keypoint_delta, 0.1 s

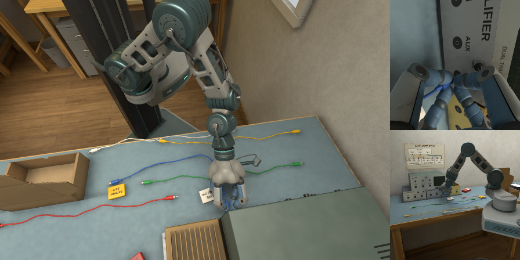R 99 601 91, 10 65 -76, -64 -54 -54, 9, tips 0 -19 155, 11 0 153, 0 10 152, -17 0 156. Base. Camera 664, -1 85 53, 100 1 0

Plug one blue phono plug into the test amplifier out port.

R500500497495495495507505505t500508496i494500497m500494496r513500493
